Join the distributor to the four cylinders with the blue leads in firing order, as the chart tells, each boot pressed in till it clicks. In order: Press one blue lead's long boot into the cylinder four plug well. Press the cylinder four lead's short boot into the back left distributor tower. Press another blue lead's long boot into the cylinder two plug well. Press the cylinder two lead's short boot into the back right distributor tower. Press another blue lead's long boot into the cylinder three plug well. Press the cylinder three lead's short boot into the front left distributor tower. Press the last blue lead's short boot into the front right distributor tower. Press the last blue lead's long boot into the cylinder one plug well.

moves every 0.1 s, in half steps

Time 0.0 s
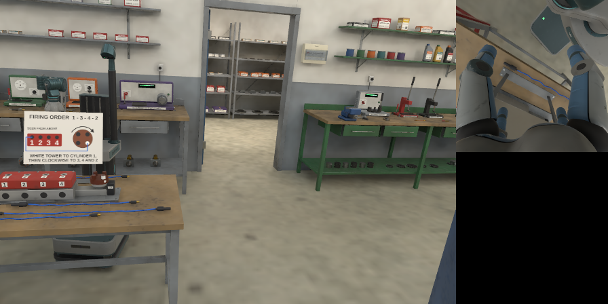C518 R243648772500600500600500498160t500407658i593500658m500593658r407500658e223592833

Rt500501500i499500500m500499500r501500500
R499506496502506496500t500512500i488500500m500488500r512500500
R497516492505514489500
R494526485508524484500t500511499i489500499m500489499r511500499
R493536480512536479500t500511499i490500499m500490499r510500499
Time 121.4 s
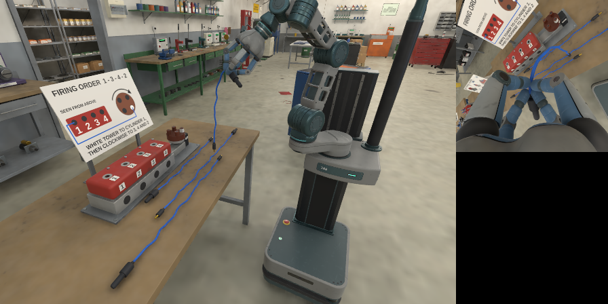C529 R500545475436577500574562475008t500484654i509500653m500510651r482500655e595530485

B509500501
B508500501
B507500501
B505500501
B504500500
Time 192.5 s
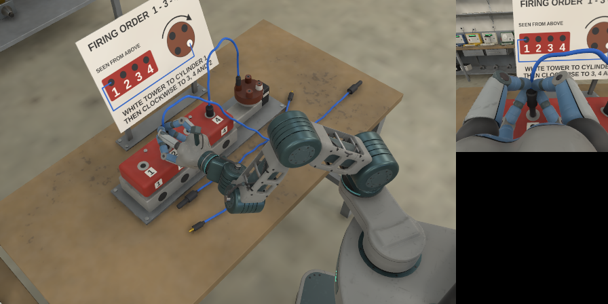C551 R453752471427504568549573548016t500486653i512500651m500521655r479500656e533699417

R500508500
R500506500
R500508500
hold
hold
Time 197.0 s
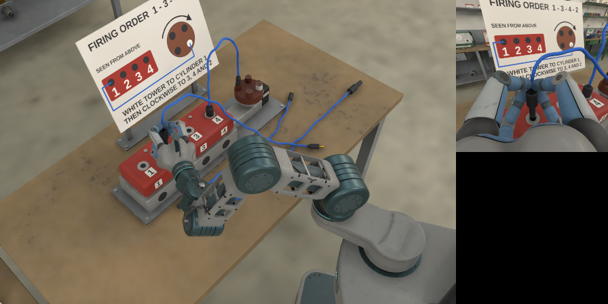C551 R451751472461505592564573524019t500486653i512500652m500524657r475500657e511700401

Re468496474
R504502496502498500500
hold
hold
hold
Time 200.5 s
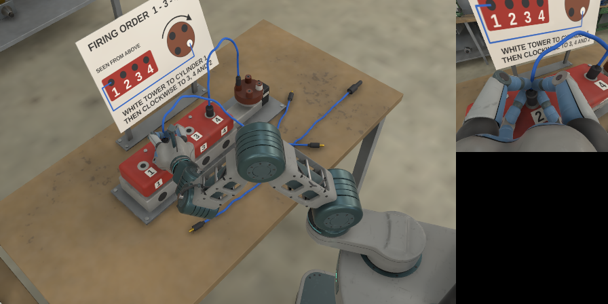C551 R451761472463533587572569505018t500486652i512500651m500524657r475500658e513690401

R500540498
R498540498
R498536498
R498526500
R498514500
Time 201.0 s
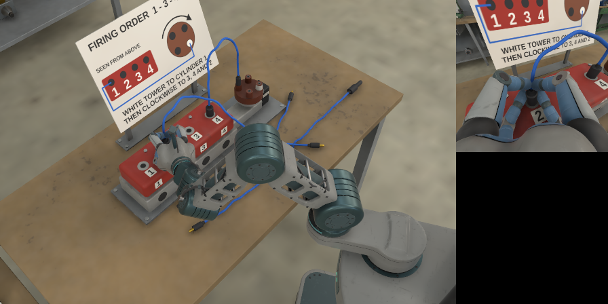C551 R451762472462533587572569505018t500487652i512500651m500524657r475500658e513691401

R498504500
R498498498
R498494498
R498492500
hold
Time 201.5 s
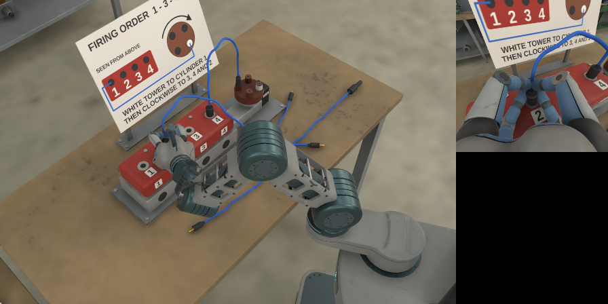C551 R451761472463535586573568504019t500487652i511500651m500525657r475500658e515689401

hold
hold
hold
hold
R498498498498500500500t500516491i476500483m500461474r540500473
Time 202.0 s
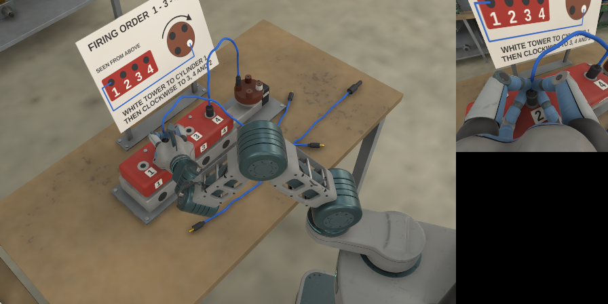C551 R451761472463535586573568504019t500487652i511500651m500525657r475500658e515689402

R498504498500502502500t500505496i488500492m500473483r528500483
Rt500486503i512500503m500498496r503500496
R498502498t500476505i527500506m500514500r486500499
R498500498494500502500t500471506i531500507m500517500r484500499
R500496496492502504500i525500505m500517501r483500500
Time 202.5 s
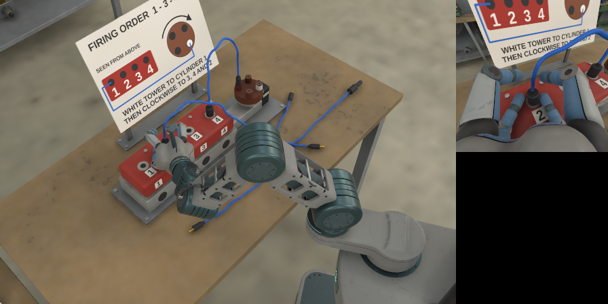C551 R451762472463534586572570503057t500461657i536500657m500537657r463500657e513690401

R504488496494504506500t500493501i510500502m500509501r492500501
R506486494496504508500t500500501i502500500m500501500r499500500
R506482486496504510500t500502500i499500500r502500501
R510478476494504510500
R516474462496504510500i499500500
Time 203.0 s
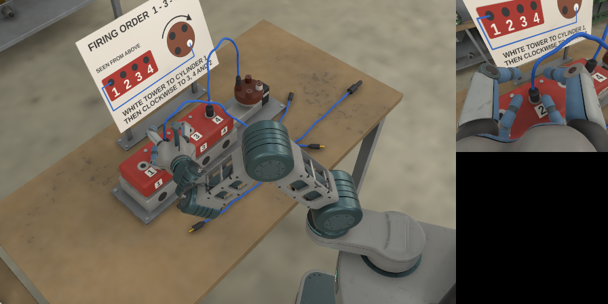C551 R453757468463536586566575497063t500460657i541500658m500541657r459500658e517687399

R522472450494506510500
R524464448474512524500
R528458454452518542500
R536454462438524552500
R542456464432528556500
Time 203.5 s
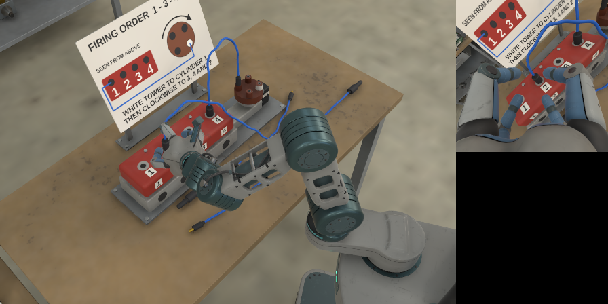C551 R460747455461552576536584461062t500460657i541500658m500541657r460500658e536676397

R552462474432534554500
R564470488432540552500
R574476498432546550500
R582480502432550548500
R584482504434552544500
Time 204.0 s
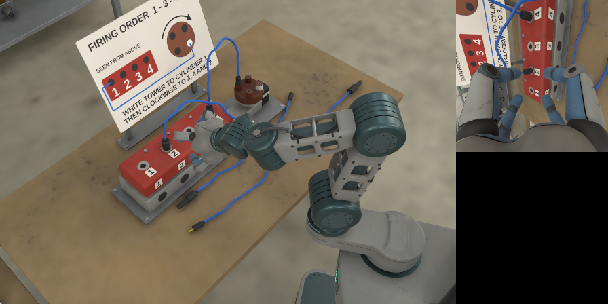C551 R479741452456572554477549416062t500460657i541500658m500541657r459500658e569673403

R584482506436556540500
R584482506438560538500
R586484504440564536500
R588484504442566532500
R588484504442568530500
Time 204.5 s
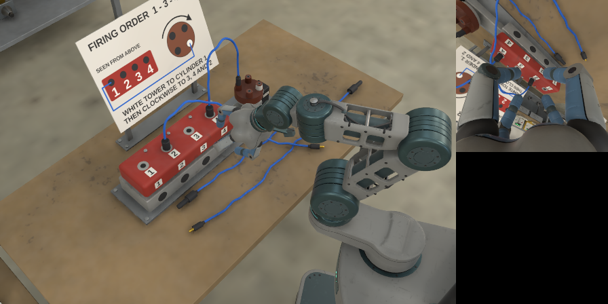C551 R501737452455581537425489434062t500460657i541500658m500541657r460500658e594681401

R586482504444570528500
R588482504444572526500
R590482504446574524500
R590484504448576524500e568534514
R590484504450578522500
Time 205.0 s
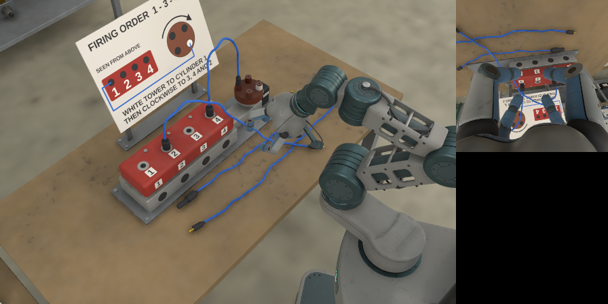C551 R523733453456586527412453507062t500460657i541500658m500541657r460500658e611692398

R592484504450578520500
R586492510450578518500
R578504522452580516500
R562526540454580514500
R546546552456582512500
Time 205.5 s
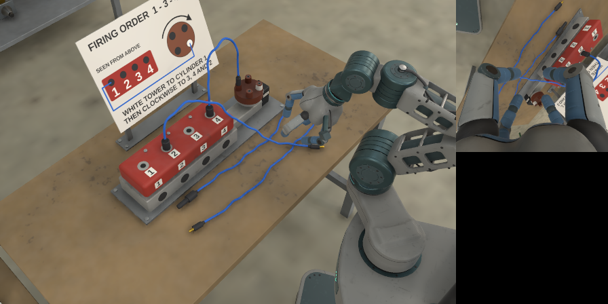C551 R543735459459589520452460579062t500460657i541500658m500541657r460500658e631691410

R538562564456582510500
R534568570458584508500
R534572576460584504500
R534576582460584498500
R536582588462584490500
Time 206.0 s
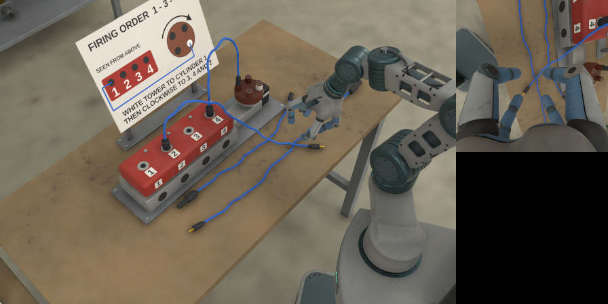C551 R552754478470595512524495597062t500460657i541500658m500541657r460500658e619677415

R536586590466584482500
R534592584472576476500
R530598576478562474500
R522596556486542478500
R514588534492524486500
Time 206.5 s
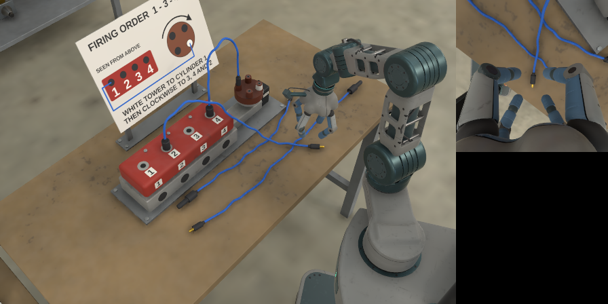C551 R560778495493600500572505570062t500460657i541500658m500541657r460500658e596673442

R508570516498512494500
R504550506e488510532
R502526502
hold
hold
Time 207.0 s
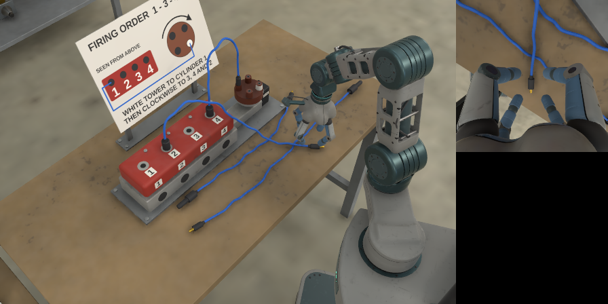C551 R561787497495600500574504567062t500460657i541500658m500541657r460500658e592675450

hold
hold
R498514500500500498500t500505500i494500500m500494500r507500500
R496528498500502496500t500511500i488500500m500488500r512500500
R496540498500504494500r506500500
R496542498500504494500t500505500i495500500m500495500r506500500
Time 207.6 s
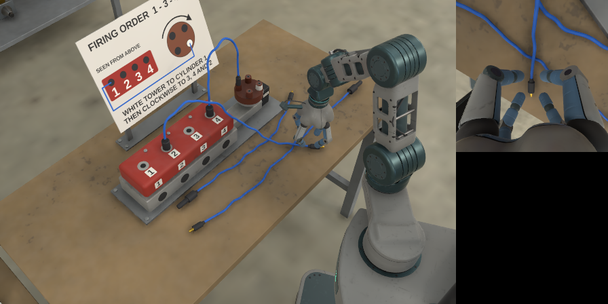C551 R561792497497600500575502566044t500469657i532500658m500532657r468500658e589676453

R498538498i497500499m500497499r505500499
R498532498t500506497i489500496m500490496r513500495
R500522500t500503499i495500499m500496499r505500498
R500512500t500506498i491500497m500491497r508500497
R500504500t500508497i489500495m500488495r511500495
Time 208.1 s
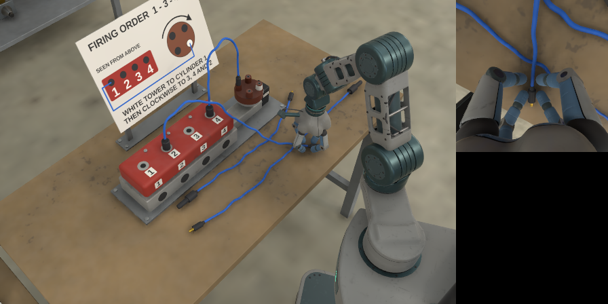C551 R561800496499600500576501565031t500474656i523500655m500524655r477500655e585678458

Rt500497502i505500502m500505502r494500502
Rm500508504r491500504
Rm500509504r489500504
Ri505500502m500505502r495500502
R500502500t500511500i491500501m500490500r511500500
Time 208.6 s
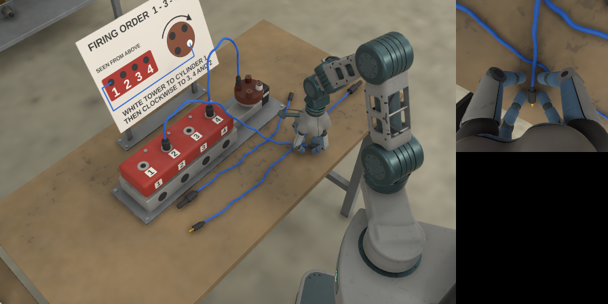C551 R561800496499600500576501565039t500471658i528500657m500529658r470500658e585678458

Rt500507498i490500497m500489496r511500496
Rt500516492i475500487m500473487r526500487
Rt500523486i465500476m500463476r537500476
Rt500522487i467500477m500461474r538500474
Ri472500480
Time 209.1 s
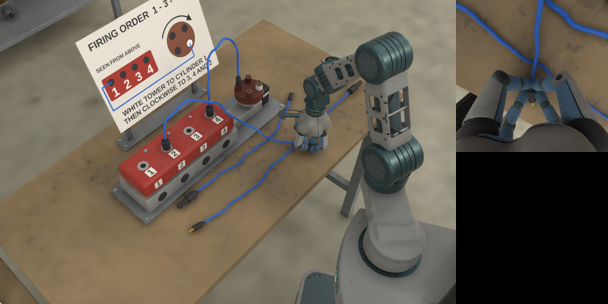C551 R561800496499600500576501565014t500486652i512500652m500519655r479500656e585678458

hold
hold
R500484500500502498500
R498466500
R490448510506502502500r538500474
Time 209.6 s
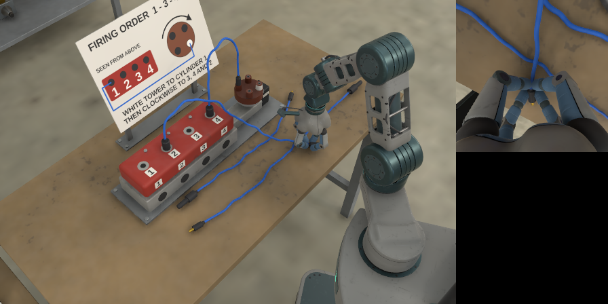C551 R560797496500600500576500565014t500486653i512500652m500519656r479500656e585677456

R482438522514502506500
R466432542526502512500
R452430558534504522500
R442434572538510534500
R440440578540514546500
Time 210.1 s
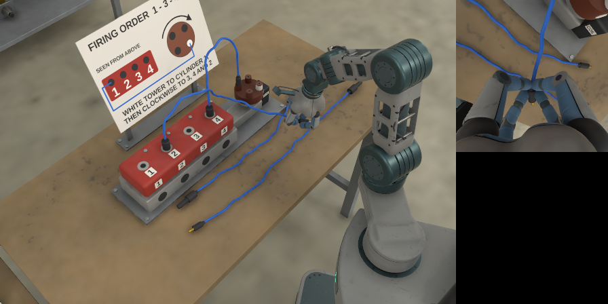C551 R550780509485596524579498561013t500487652i512500652m500519656r479500656e591673445

R442444576536516554500e532498496
R444446570532518558500
R448446568528518562500
R446446566524516564500
R448446568522514566500
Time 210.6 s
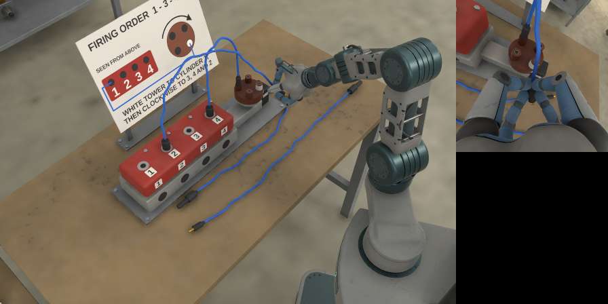C551 R534765528448568552583525551013t500487652i512500652m500519656r479500656e596674448

R450448566520512568500
R460450554514508568500i473500480
R468454540510502568500t500516490
R474468526504494564500
R472484518500486556500
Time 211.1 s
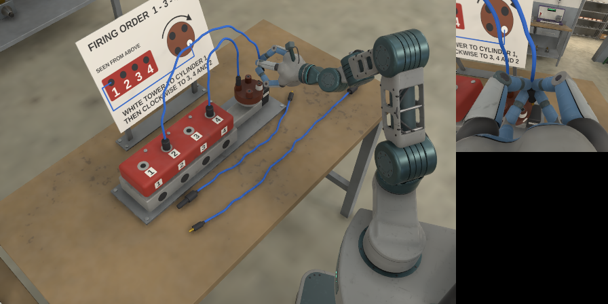C551 R522752541423523560559562551013t500487652i511500652m500519656r479500656e597683468

R468504518498482542500
R466518520496482530500
R472528514498488516500
R486530508
R494520502500498502500
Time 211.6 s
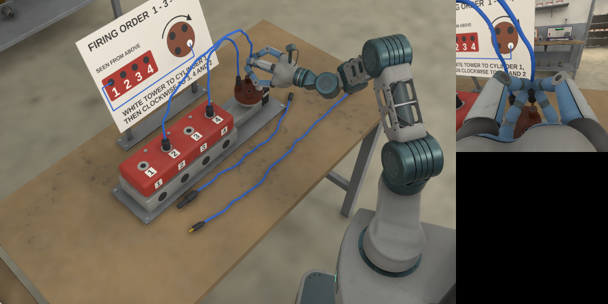C551 R515755545414506550538574555013t500487652i511500652m500519656r479500656e596699484

hold
R500502500
hold
hold
hold
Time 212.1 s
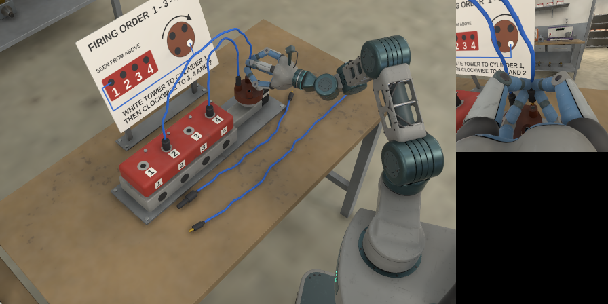C551 R515756545414506550537575555013t500487652i511500652m500519656r479500656e596700485

hold
R502502500498498500500
R502502500498496498500
R502504502498496498500
R500506502498496500500
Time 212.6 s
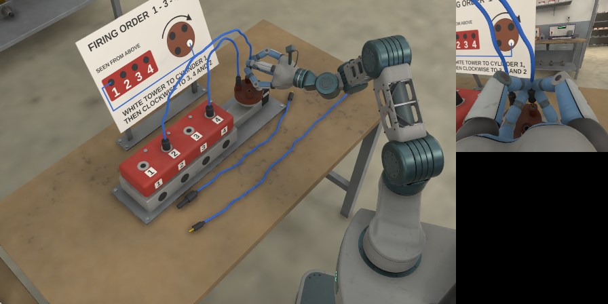C551 R515757545413507548537575555012t500487652i511500652m500519656r479500656e597700485

R500508500498498500500
R500510500
R500510500
R500510500
R500510500
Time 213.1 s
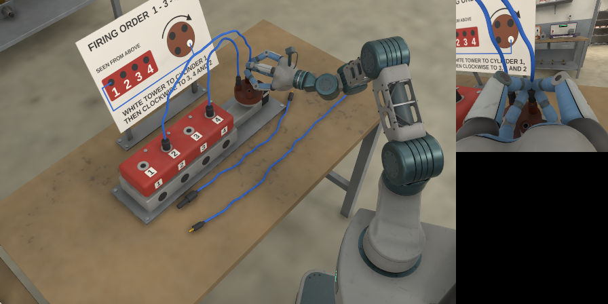C551 R515759545412508547536575555012t500487652i511500652m500519656r479500656e597702486

R500508498
R500504500
Rm500464474
hold
hold
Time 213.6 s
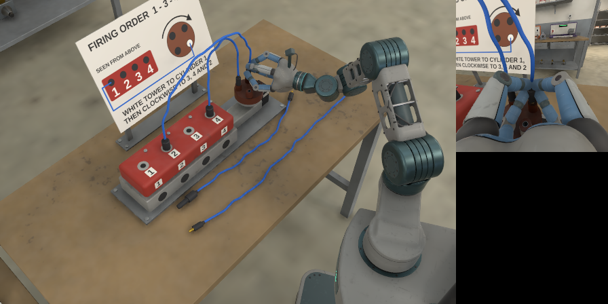C551 R515761545412508547536575555012t500488652i511500652m500519656r479500656e597703487

R502508498
R502516498
R500520500
R500522500
R500530500
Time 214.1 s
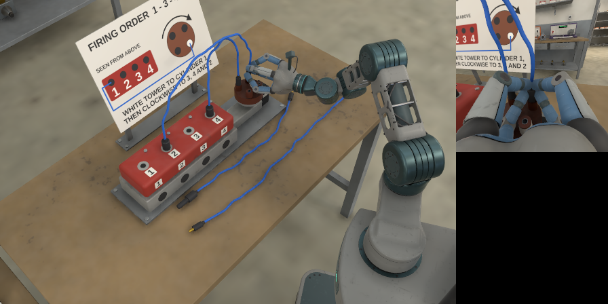C551 R515763545412506548535575556012t500487652i511500652m500519656r479500656e596706488

R500536500
R500536500
R500534500
R500524500
R500512500
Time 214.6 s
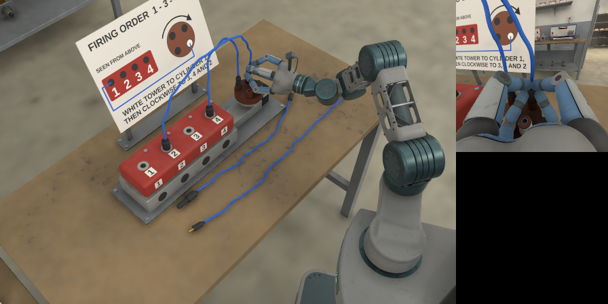C551 R515763545412506548535575556012t500487652i511500652m500519656r479500656e596707489

R500504500
R500498500
R502494498
R502494498e506494492
Re508498490
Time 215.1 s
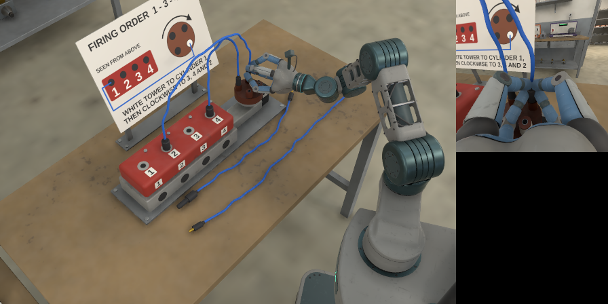C551 R515762545412508547537575555012t500488652i511500652m500519656r479500656e597704487

R502494498
hold
hold
R502500500t500512493i478500484m500468478r534500478
R500504500500500500500t500496500i498500496m500489492r513500491
